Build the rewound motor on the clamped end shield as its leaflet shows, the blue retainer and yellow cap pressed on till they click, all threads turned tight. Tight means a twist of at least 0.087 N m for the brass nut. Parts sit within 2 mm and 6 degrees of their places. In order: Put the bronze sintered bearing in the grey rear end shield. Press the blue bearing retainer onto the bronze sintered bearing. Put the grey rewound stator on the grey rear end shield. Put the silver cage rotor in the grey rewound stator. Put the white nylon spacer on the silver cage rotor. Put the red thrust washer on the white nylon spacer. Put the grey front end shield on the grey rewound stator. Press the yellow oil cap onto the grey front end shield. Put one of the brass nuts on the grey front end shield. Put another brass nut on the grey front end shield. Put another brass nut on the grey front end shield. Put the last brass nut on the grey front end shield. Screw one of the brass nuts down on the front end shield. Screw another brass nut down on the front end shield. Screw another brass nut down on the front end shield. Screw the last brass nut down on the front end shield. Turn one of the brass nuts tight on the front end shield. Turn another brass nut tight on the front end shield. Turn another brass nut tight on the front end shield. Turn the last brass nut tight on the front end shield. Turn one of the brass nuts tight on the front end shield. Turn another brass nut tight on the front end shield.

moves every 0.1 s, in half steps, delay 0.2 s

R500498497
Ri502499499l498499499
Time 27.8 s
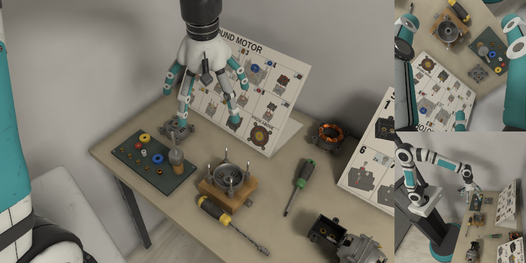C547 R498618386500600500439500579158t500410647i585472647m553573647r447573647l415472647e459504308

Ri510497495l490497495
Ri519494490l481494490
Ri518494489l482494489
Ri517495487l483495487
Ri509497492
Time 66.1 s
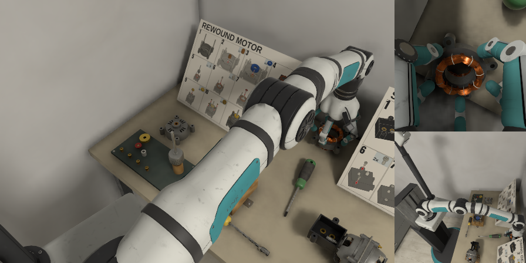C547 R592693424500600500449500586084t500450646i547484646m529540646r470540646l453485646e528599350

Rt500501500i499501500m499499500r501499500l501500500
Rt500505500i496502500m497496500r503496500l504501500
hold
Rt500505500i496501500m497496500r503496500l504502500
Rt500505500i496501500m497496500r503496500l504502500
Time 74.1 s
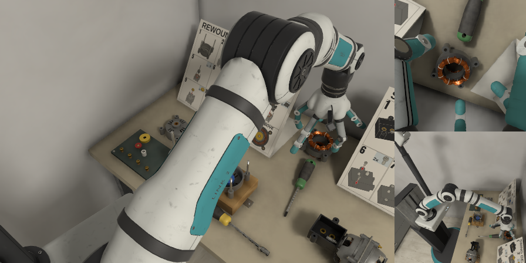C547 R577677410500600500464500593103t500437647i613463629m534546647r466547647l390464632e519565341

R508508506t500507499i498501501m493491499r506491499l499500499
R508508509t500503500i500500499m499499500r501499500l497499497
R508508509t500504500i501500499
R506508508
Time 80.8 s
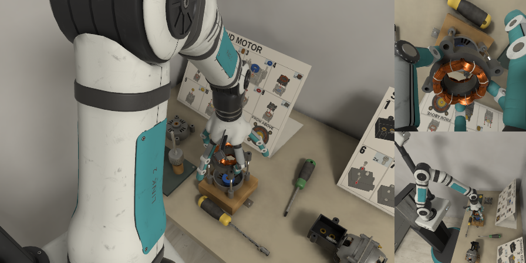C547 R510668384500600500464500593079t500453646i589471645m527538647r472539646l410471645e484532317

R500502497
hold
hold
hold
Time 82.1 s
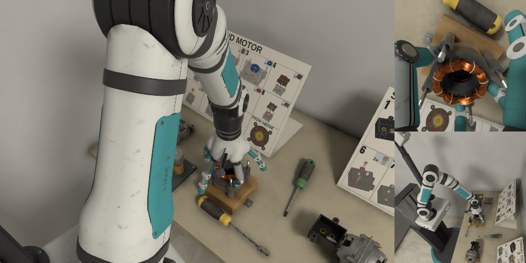C547 R511683384500600500464500593079t500453646i589471645m528538647r472539646l410471645e489538328

Rm500501500r500501500
Rt500500499r500501500
Rt500498500m501502500r498502500
Rt500494500i508497496m504505500r496504500l492498496
Ri513496492r497504500l487496492
Rt500497500i516495489m502502500r499502500l484495489
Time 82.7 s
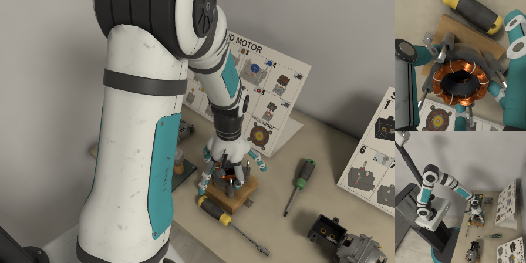C547 R511683384500600500464500593084t500450646i589471645m529541647r471541647l410471645e489538328

Ri514495489l486495489
Ri511496492l490497492
Ri507498494l494498495
Rl496499497
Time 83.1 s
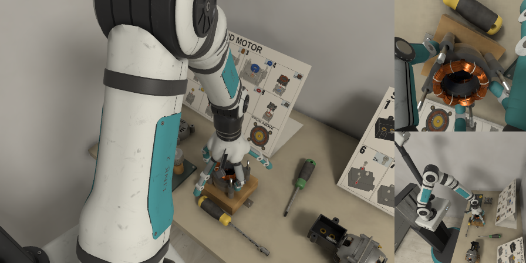C547 R511683384500600500464500593093t500445646i605466635m532544647r468544647l394466635e489538328

hold
R500494497
R500470497
R499444496t500502500m499498500r501498500
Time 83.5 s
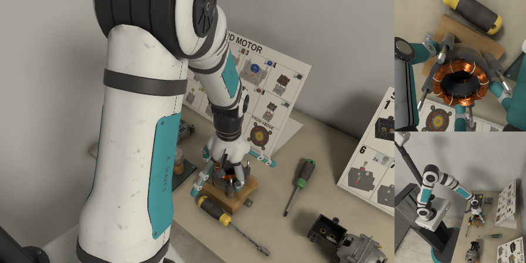C547 R511683384500600500464500593093t500445646i612464630m532544647r468544647l387464629e489538328

R496428498t500505500m497496500r503496500
R491424502t500508500m495493500r505493500
R481428508500498500500t500510500m494492500r506491500
R467436514t500511500m493491500r507491500
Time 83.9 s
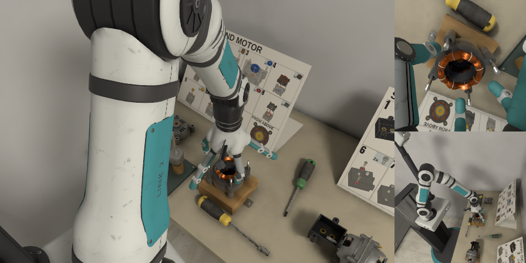C547 R510673384500600500464500593090t500447646i612464629m531543647r469543647l387464629e486534321

R455446518t500511500m493491500r507491500
R446456523t500511500m493490500r507491500
R439466526t500511500m493490500r507490500
R435474527t500511500m493490500r507490500
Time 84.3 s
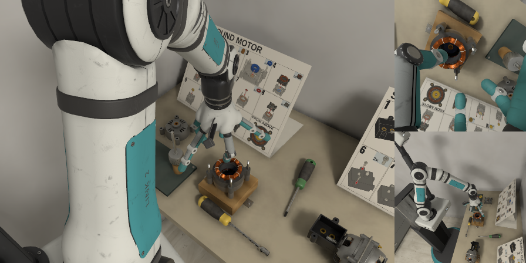C547 R503659387501600500463500593064t500461646i612464629m524533647r477533647l387464629e480530313

R433482529t500511500m493490500r507490500
R433488529501498502500t500502499m498497499r502497499
R433496529t500511495i498501502m493491495r506491495l502500502
R436502526t500502501i501500500m498497500r502498500l500499500
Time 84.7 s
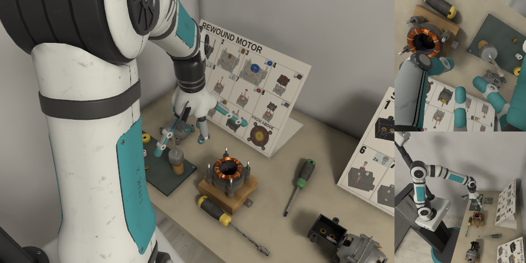C547 R489653394501600500463500593036t500475647i612464629m515521647r485521647l387464629e476529313

R451508519t500501502r501498501
R469512512t500498501m501501501r499501501l499500499
R485508504t500511494i496501503m494491495r506492495l502501502
Rt500501500i499500500m500499500r500500501l499500499
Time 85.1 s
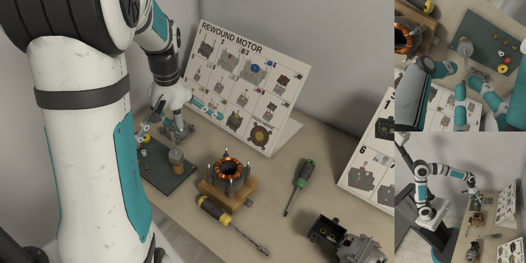C547 R476654400501600500462500593025t500479646i613464629m512516646r488517646l388463630e472531318

Rt500502499i499500501m498497499r501498499l500500499
Rt500506497i497501503m496495497r503495497l502501502
Rt500497502i501499499m502503501r498502501l497499497
Ri502499498l496499496
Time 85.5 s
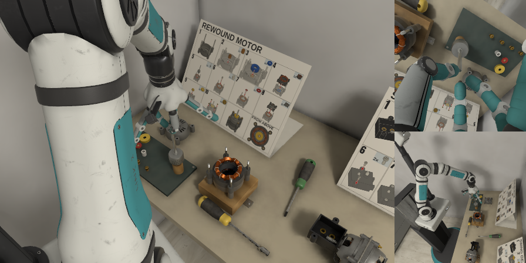C547 R474655401500600500462500593018t500483645i611464630m510513645r490514645l389464631e472531319

R502498499
Rl496499497
Rr500501501l498499498
Rl498499498
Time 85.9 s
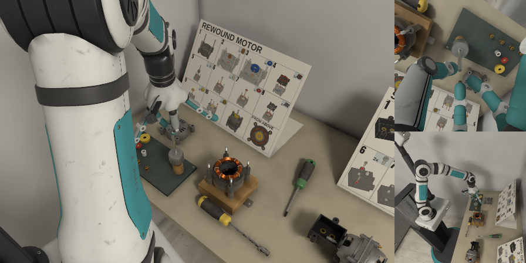C547 R474655401500600500462500593022t500481646i612463630m511515646r489515646l390464632e472531319

hold
Rm500500501
R500512497
R500534497
R500550497
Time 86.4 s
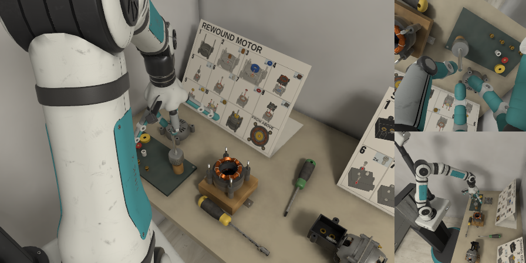C547 R474655401500600500462500593024t500480647i613463629m512516646r488516647l387463629e472531319

R500554497
R500548497
R500538497
R500526497
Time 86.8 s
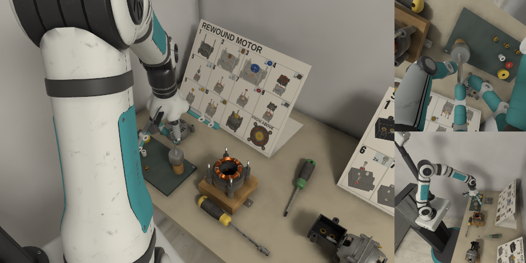C547 R474665401500600500462500593024t500480647i613463629m512516647r488516647l387463629e472534325

hold
hold
Rt500502500m498498500r501498500
Rt500505500m497496500r503496500
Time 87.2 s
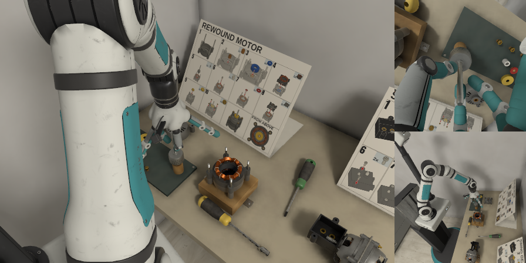C547 R474671401500600500462500593024t500480647i613463629m512516647r488516647l387463629e472536329

Rm496495500r503496500
Rt500505500m496495500r503495500
Rt500505500m496495500r503495500
Rt500505500m496495499r503495499
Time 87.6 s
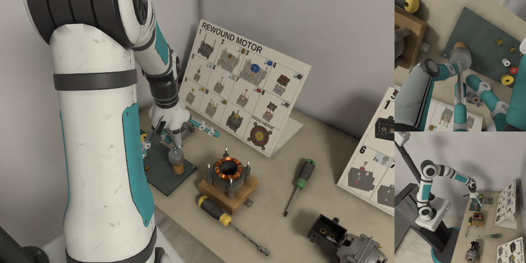C547 R474671401500600500462500593016t500484647i613463629m509513647r490513647l387463629e472536329

Rt500505500m496494500r504495499
Rt500502500m496494502r504495500
Rt500500499m499499498r504496501
Rt500513492i498501502m491488489r507492493l501501501
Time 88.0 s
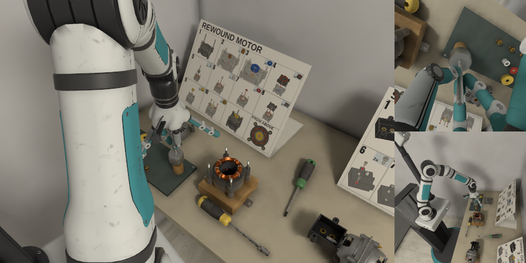C547 R474671401500600500462500593005t500489647i613463629m506508648r493508647l387463629e472536329

Rt500524484i494502505m486481481r512484485l504502504
Rt500528479m484479480r514482481l506502506
Rt500526480i494502505m486479481r513481482l506502505
Ri494502505l506502505
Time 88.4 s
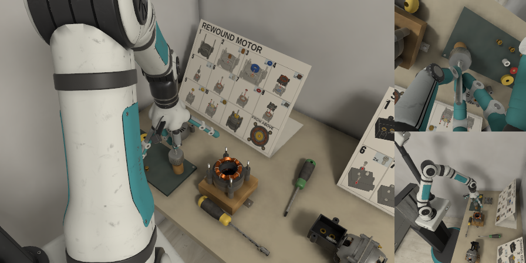C547 R474671401500600500462500593002t500490647i611464631m505507647r495507647l389464631e472536329

Rt500526481i494502505m486478481r514480482l506502505
Rt500526480i494502504m485477480r514479481l506502505
Ri494502504
Rt500527479i494502504m485476479r515478480
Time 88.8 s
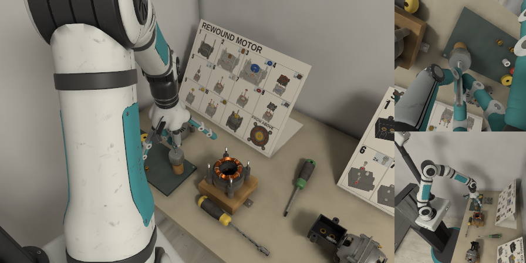C547 R474671401500600500462500593001t500491646i603466637m504507647r495507646l396466637e472536329

Ri493502504
Rt500528478m485476478r515478479
R500494497r515477479
Ri497501501
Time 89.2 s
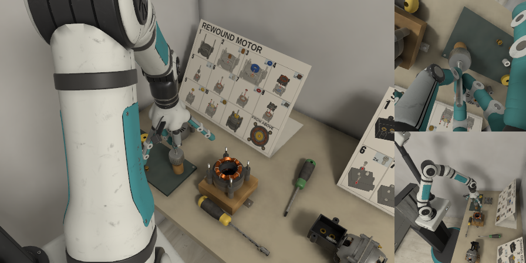C547 R474671401500600500462500593001t500491646i596469642m504507647r495507646l400468640e472536329

hold
Ri497501501m485475478
hold
R499480498
R499452498
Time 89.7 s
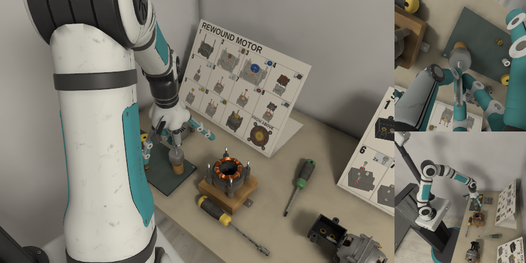C547 R474671401500600500462500593001t500491646i590471644m504507647r494507646l400468640e472536329

R502426496
R505408493
R521400488
R544402477
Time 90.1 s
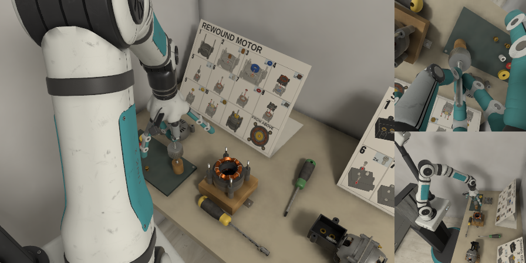C547 R474662401500600501462500593001t500491646i589471645m504507647r494507646l400468640e472533323

R567414466498502501500
R588434456
R600458452499502498500
R605478451
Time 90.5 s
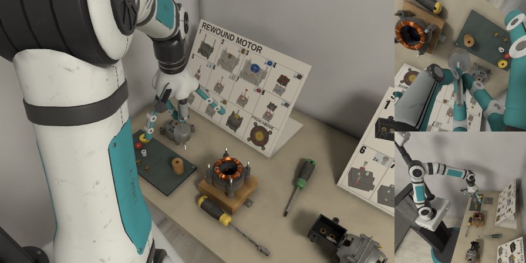C547 R483642397499600501463499593001t500491646i589471645m504507647r494507646l400468640e474528309

R592494458499502498500
R570510466
R544532477499502498500
R518558490
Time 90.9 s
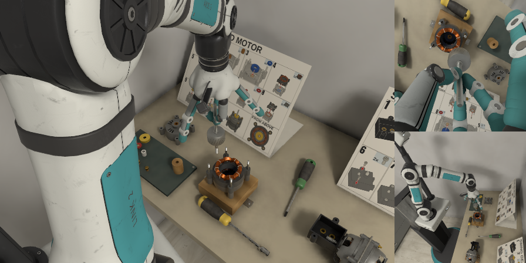C547 R505636387499600500464499593001t500491646i589471645m504507647r494507646l400468640e477526301

R503568497
R499564498
R500542497t500527479m486475478r515476478
R499516496
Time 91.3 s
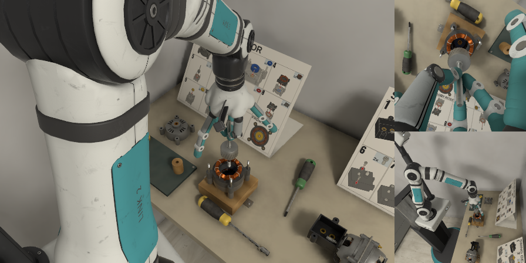C547 R511648384500600499465500594001t500491646i589471645m504507647r494507646l400468640e480527306

hold
hold
R500496497
hold
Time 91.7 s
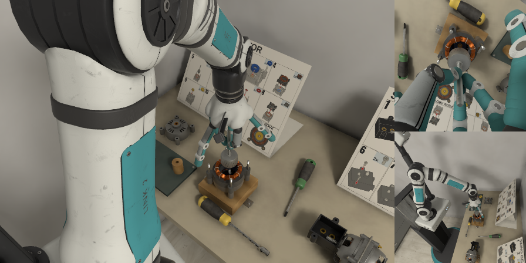C547 R510654384500600500465500594001t500491646i589471645m504506647r494507646l400468640e481528309

hold
R500498497
hold
hold
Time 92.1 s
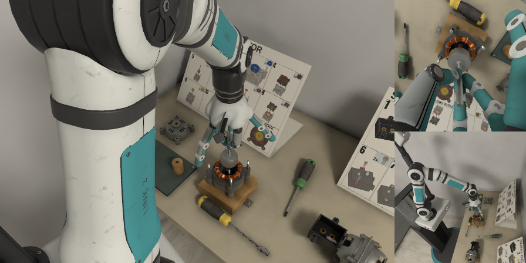C547 R511654384500600500465500594001t500491646i589471645m504506647r494507646l400468640e481528309

hold
R499512496503500500500
R499526496
R500522497501500502500
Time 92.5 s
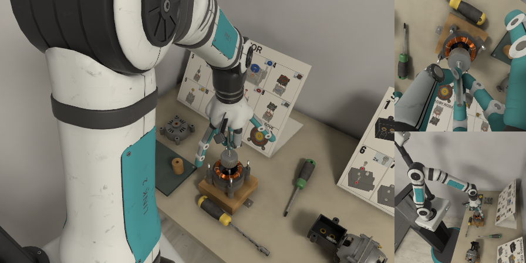C547 R511654384500600500465500594001t500491646i589471645m504506647r494507646l400468640e481528310

R499514498
R499510496
R499508496
R500504497
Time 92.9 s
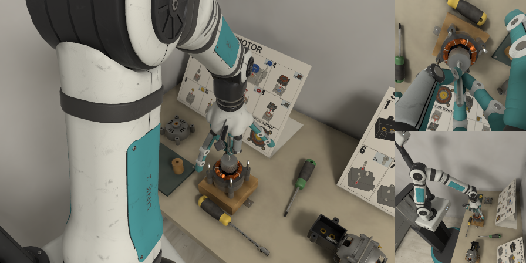C547 R511660384499600501465499594001t500491646i589471645m504506647r494507646l400468640e483530312

hold
hold
hold
R497512497
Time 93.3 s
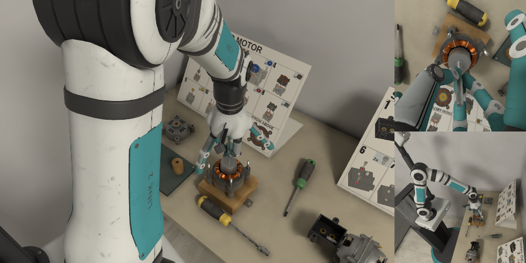C547 R511662384499600501465499594001t500491646i589471645m504506647r494507646l400468640e483530313

R499526498
R500528497m486474477r514475477
R500522497
R499516496
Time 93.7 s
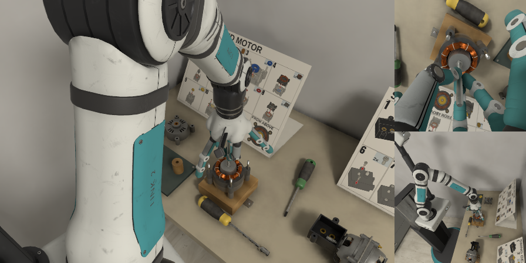C547 R510666384499600501465499594001t500491646i589471645m504506647r494507646l400468640e484531316

R500510497t500521485m489480484r511481484
R500504497t500508496m496493496r504493496
Rt500499500m500501500r500501500
hold
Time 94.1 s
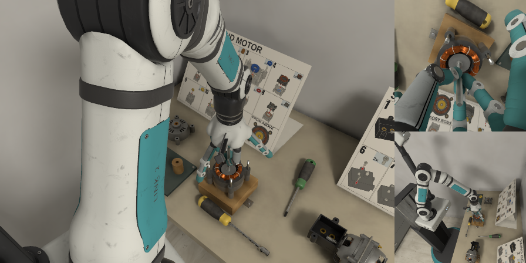C547 R510670384499600501465499594001t500490646i589471645m504506647r494506646l400468640e485532318

Rt500500499m500500499r500500499
Rt500500499m501500499r499500499
Rt500498499m502502499r498502499
Rt500493500i508498496m505506499r496505500l496499497
Rt500492500i513496493m505507499r496506500l493498495
Rt500496500i513496492m504505500r498504500l490497492
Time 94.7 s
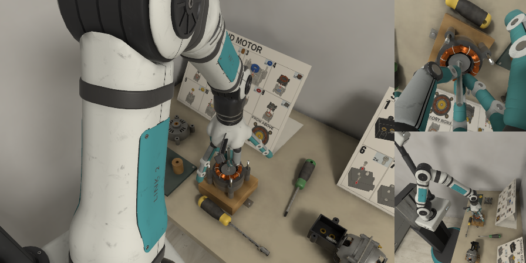C547 R510670384499600501465499594007t500488646i589471645m506509647r492509646l400468640e485532319

Rt500500501i513496491l493497494
Ri511496492r500501501l494498495
Ri508497493l496498496
Ri505498496l497499497
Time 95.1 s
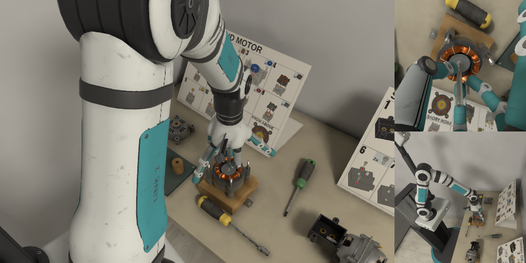C547 R510670384499600501465499594020t500481646i604466637m511515646r489514646l392465633e485532319

hold
R499494498l497499497
R494476499500506500500l497499497
R485458504500514500500t500498500r499501500
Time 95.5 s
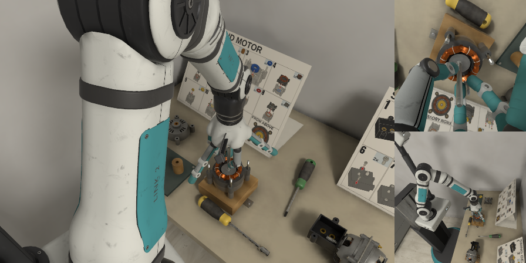C547 R510670384499600501465499594020t500482647i612463629m511515646r489515647l389464631e485532319

R464456516500538500500t500496500m502503501r498503500
R440464528500564500500
R428476535500576500500
R428484535498578501500m501501500
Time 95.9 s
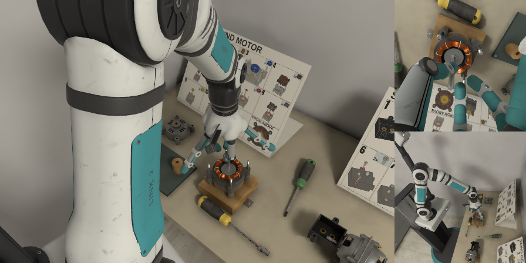C547 R506663386499600501480499598023t500480647i613463629m511515646r489516647l388464630e482530315

R427494534498580501500
R425498535501580502500
R422504538501578502500
R416510540500574500500
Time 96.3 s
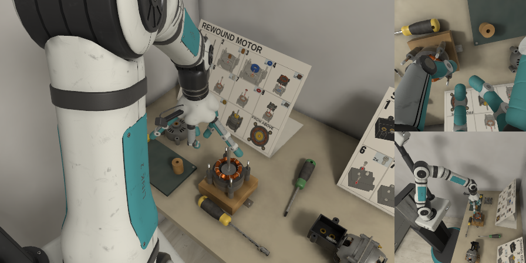C547 R490659395500600500538500592027t500478647i613463629m513518647r487517647l388464630e477531317

R410518542500556500500
R406528546501530502500
R407540547
R410552545501502502500
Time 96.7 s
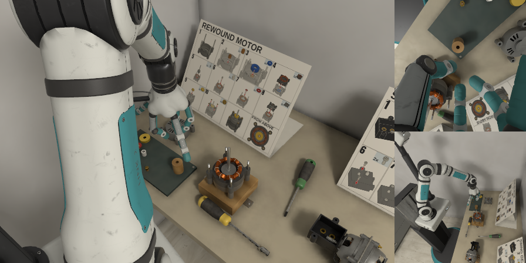C547 R472662404501600500580500560027t500478647i613463629m513518647r487518647l388464630e471534325

R422568538
R437584531
R458582518
R481568508
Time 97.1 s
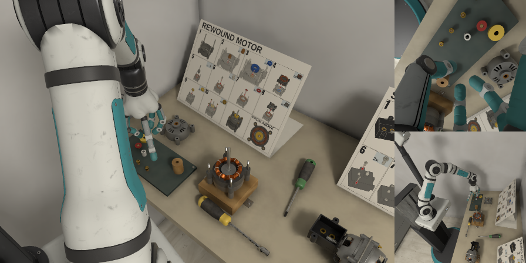C547 R452674415501600499583500556027t500478647i613463629m513518647r487518647l388464630e463544339

R496542501
hold
R500500497
hold
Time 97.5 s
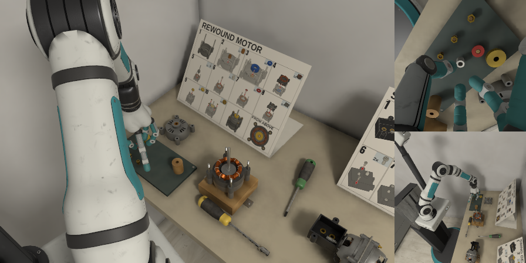C547 R446689418500600499583500556027t500478647i613463629m513518647r487518647l388464630e459553348

hold
R500514500
R500538500
R500546497
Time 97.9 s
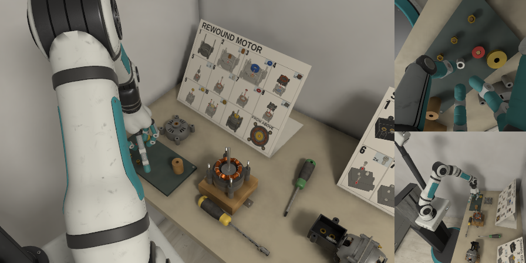C547 R446689418500600500582500557027t500478647i613463629m513518647r487518647l388464630e459553348

R500538497
R500522497
hold
hold
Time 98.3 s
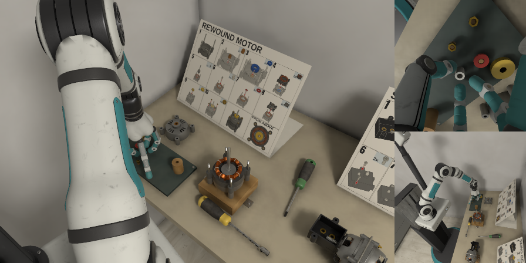C547 R446698418500600500582500557027t500478647i613463629m513518647r487518647l388464630e458558352

Rt500503500m498498500r502498500l499500499
R500498497t500506500m497496500r504495500
Rm497496500
Rt500506499m497495499r504495499
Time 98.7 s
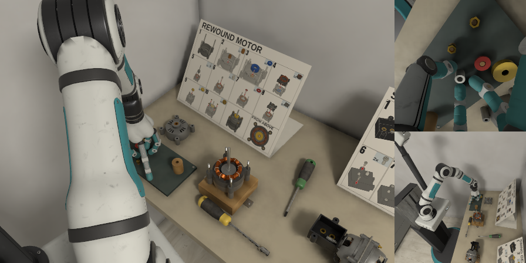C547 R446699418500600500582500557025t500480647i613463629m512517647r488517647l389464631e458559353

Rt500506499m497495499r504495499
Rt500505500m497496500r503495500
Rt500501500m499500500r500499500
Rt500504497i499501501m497497497r502496497l499499499
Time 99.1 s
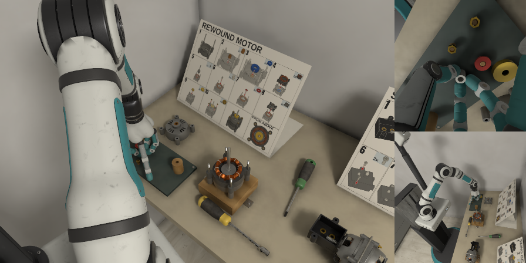C547 R446699418500600500582500557012t500487647i613463629m509512647r492511647l390464631e458559353

Rt500508494i496502504m495494495r505493494l502500501
Rt500511494i494502505m495492495r507492494l505502504
Rt500510494i494502505l506502505
Ri494502505r506493495l506502505
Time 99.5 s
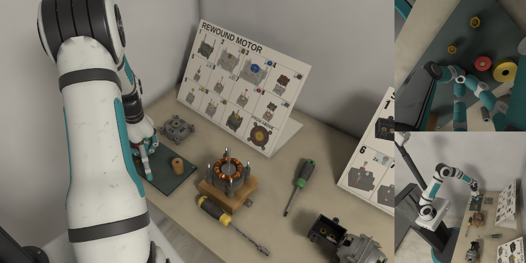C547 R446699418500600500582500557010t500488646i611464631m508511646r492510646l391464633e458559353

Ri494502505l506502505
Ri494502505l506502504
Ri494502504l505502503
R500492497i497501502
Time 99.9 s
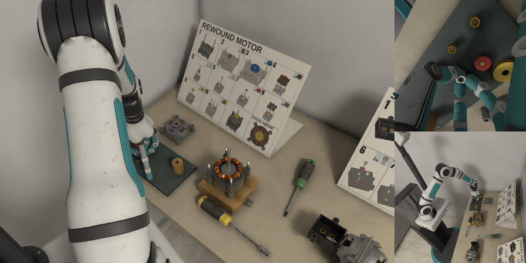C547 R446699418500600500582500557010t500488646i603467638m509511646r493510646l398467638e458559353

R503466497m494494495l505501503
R505436496i497501501l506502503
R512408490
R523394487i497501502
